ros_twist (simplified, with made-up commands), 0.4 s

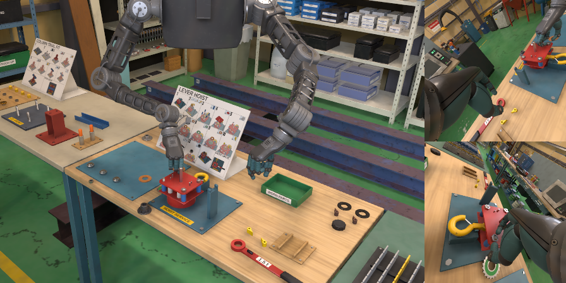R 435 -104 88, 0 1 -100, 98 21 0, 12, tips 17 28 106, 18 66 108, 6 44 70, -10 40 64. L 667 165 215, -1 0 -100, -32 95 1, 17, tips 15 -25 125, 15 -70 125, 6 -43 74, -10 -40 66. Base. Camera 1833 -68 947, -88 6 -46, 6 100 2

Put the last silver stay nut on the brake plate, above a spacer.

right_twist: {linear: {x: -0.001, y: 0.001, z: 0.124}, angular: {x: 0.00, y: 0.00, z: 0.00}}
right_gripper: {position: 0.012}
right_thumb: {thumb_x: 0.000, thumb_y: 0.000, thumb_z: 0.000}
right_index: {index_x: 0.000, index_y: 0.000, index_z: 0.000}
right_middle: {middle_x: 0.000, middle_y: -0.001, middle_z: 0.003}
right_ring: {ring_x: 0.000, ring_y: 0.000, ring_z: 0.003}
left_twist: {linear: {x: 0.000, y: 0.000, z: 0.000}, angular: {x: 0.00, y: 0.00, z: 0.00}}
left_gripper: {position: 0.017}
left_thumb: {thumb_x: 0.000, thumb_y: 0.000, thumb_z: 0.000}
left_index: {index_x: 0.000, index_y: 0.000, index_z: 0.000}
left_middle: {middle_x: 0.000, middle_y: 0.000, middle_z: 0.000}
left_ring: {ring_x: 0.000, ring_y: 0.000, ring_z: 0.000}
cmd_vel: {linear: {x: 0.000, y: 0.000}, angular: {z: 0.000}}
